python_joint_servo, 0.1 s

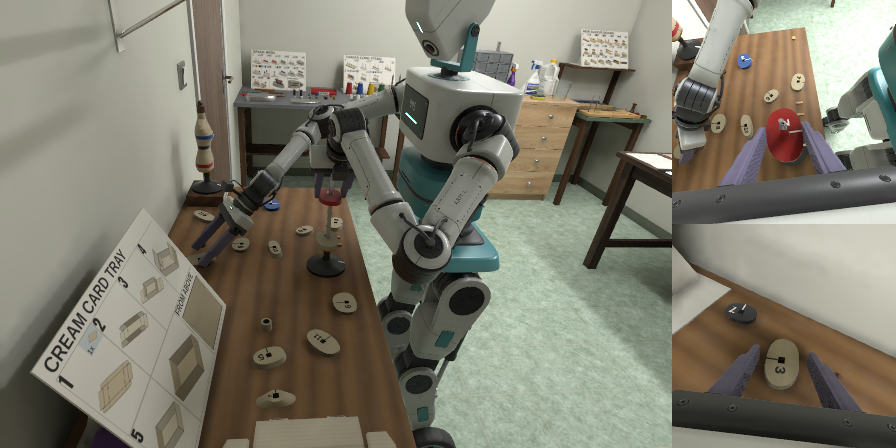R joints 72 4 -104 55 -140 34 62, 693 36 28, 67 26 -70, 37 -93 0, 76. L joints 50 45 -40 130 -91 88 -15, 350 68 232, 3 -56 -83, -100 -4 0, 57. Torso joints 403. Base. Camera 472 1015 667, -13 -87 -48, -99 11 7
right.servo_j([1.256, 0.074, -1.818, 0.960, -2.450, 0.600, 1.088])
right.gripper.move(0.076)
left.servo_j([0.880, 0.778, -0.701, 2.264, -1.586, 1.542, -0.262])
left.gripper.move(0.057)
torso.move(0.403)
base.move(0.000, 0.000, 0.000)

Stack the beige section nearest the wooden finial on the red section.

right.servo_j([1.239, 0.063, -1.819, 0.934, -2.459, 0.585, 1.089])
left.servo_j([0.795, 0.800, -0.736, 2.264, -1.662, 1.485, -0.317])
left.gripper.move(0.047)
